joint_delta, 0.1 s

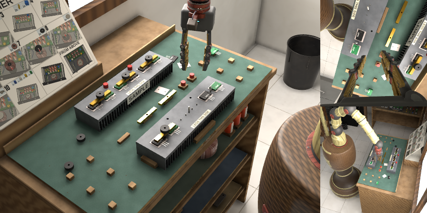R joints 69 9 38 93 6 44 46, 228 -475 130, 4 7 -100, 87 -50 0, 48. Torso joints 218. Base. Camera 616 502 890, -20 -72 -67, -96 28 -2

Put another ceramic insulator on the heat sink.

R522561482435501540380500 B500500500
